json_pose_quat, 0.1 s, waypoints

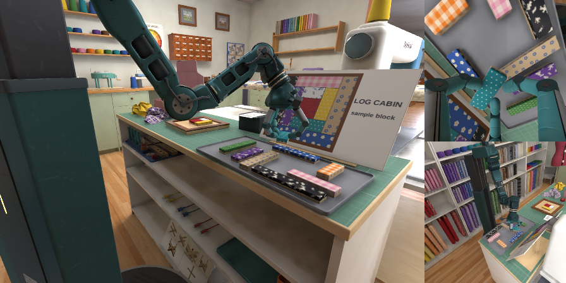R 339 -385 70, 0 -1 -100, 2 100 -1, 35, tips 0 -32 137, 19 11 135, -19 11 135. Base. Camera -315 -451 261, 87 39 -31, 41 -91 -1
{"arm": {"position": [0.339, -0.385, 0.070], "rotation": [0.002, -0.010, -1.000, 0.004], "gripper": 0.035, "thumb": [0.000, -0.032, 0.137], "index": [0.019, 0.011, 0.135], "middle": [-0.019, 0.011, 0.135]}, "base": [0.000, 0.000, 0.000]}

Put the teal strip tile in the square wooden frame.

{"arm": {"position": [0.389, -0.281, 0.069], "rotation": [0.002, 0.111, -0.994, -0.001], "gripper": 0.020, "thumb": [0.000, -0.027, 0.134], "index": [0.017, 0.010, 0.133], "middle": [-0.017, 0.010, 0.134]}}
